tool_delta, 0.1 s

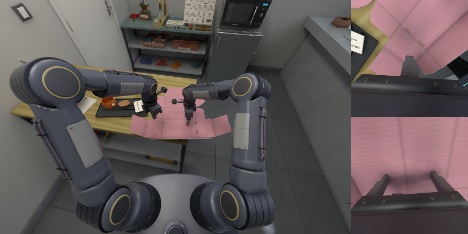R 78 702 502, 0 100 0, -1 0 100, 100. L -117 585 421, 1 100 0, 62 -1 -79, 0. Base. Head 0 54. Camera 717, 0 81 58, 100 0 0

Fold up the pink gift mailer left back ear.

R500499509500500499499 L508459504501499468500 B500500500 E500499
